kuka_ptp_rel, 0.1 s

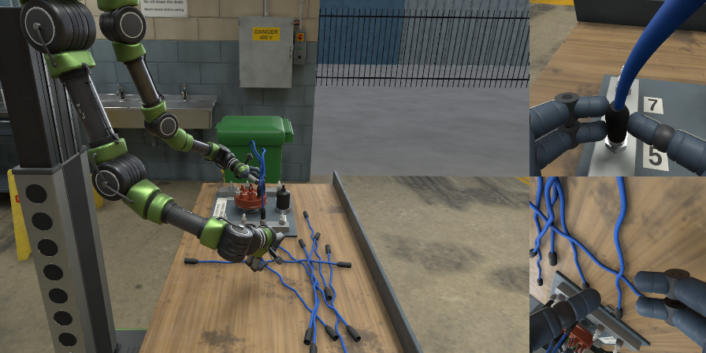R joints 18 11 62 -102 67 -82, 574 -188 94, 16 57 -81, -71 -50 -49, 26, tips 0 -22 129, 12 21 131, -12 21 131. L joints 46 12 51 72 -74 -7, 565 461 81, 88 11 -46, 9 -99 -6, 13, tips 0 15 127, 12 -15 130, -12 -15 130. Torso joints 813. Base. Camera 555 -1206 750, 1 93 -36, 100 0 1

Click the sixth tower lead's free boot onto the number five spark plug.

R: PTP_REL {A1 0.05, A2 -0.06, A3 0.09, A4 0.01, A5 0.06, A6 0.00}
R: GRIP(26.1)
L: PTP_REL {A1 0.02, A2 -0.12, A3 0.20, A4 -0.02, A5 -0.04, A6 0.05}
L: GRIP(19.3)
L: SET_thumb({thumb_x 0.0, thumb_y 2.0, thumb_z 0.1})
L: SET_index({index_x 0.0, index_y -2.7, index_z 0.2})
L: SET_middle({middle_x 0.0, middle_y -1.7, middle_z -0.1})
